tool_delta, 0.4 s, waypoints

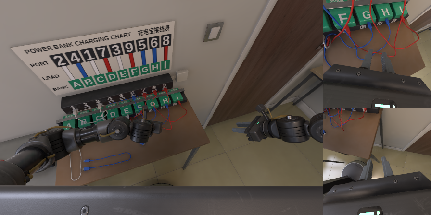R 350 608 299, -40 81 43, 73 0 68, 27. L -34 672 355, 22 78 58, 97 -10 -23, 27. Base. Head 0 56. Camera 771, 0 83 56, 100 0 0

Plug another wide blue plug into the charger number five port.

R500500500 L461504462469494531500 B500500500
